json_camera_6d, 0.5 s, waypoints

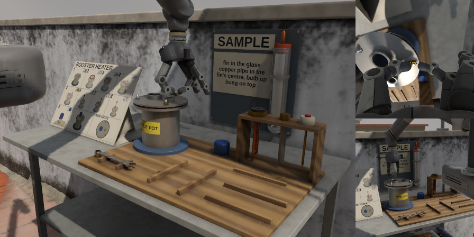R -5 -88 1111, -3 98 22, 83 -10 55, 14, tips 0 -20 158, 30 111 168, 0 17 161, -30 113 166. Base. Camera 385, 0 -97 -26
{"arm": {"position": [-0.005, -0.088, 1.111], "rotation": [-0.555, -0.196, 0.808, 0.831, -0.101, 0.546], "gripper": 0.014, "thumb": [0.000, -0.020, 0.158], "index": [0.030, 0.111, 0.168], "middle": [0.000, 0.017, 0.161], "ring": [-0.030, 0.113, 0.166]}, "base": [0.000, 0.000, 0.000]}

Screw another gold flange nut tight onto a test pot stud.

{"arm": {"position": [-0.007, -0.089, 1.111], "rotation": [-0.997, -0.058, -0.058, -0.041, -0.258, 0.965], "gripper": 0.013, "thumb": [0.000, -0.020, 0.158], "index": [0.030, 0.124, 0.158], "middle": [0.000, 0.017, 0.161], "ring": [-0.030, 0.124, 0.157]}, "base": [0.000, 0.000, 0.000]}
